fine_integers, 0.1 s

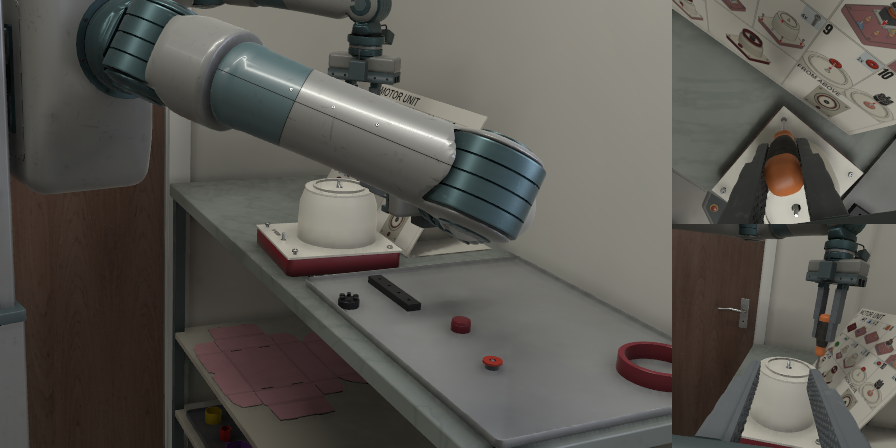R 520 -138 198, 19 98 -5, 98 -19 0, 50. L 664 111 198, 0 0 -100, 55 -84 0, 29. Base. Camera -430 -1273 554, 58 76 -28, 81 -59 5
51969,-13783,19811,-13936,-11439,-13237,5037,66444,11134,19818,-30112,-8938,-52,2854,0,0,0

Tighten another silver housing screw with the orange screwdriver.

51995,-13774,19796,-13935,-11437,-13234,5037,66376,11312,19428,-31393,1079,-35,1856,-5,-6,3
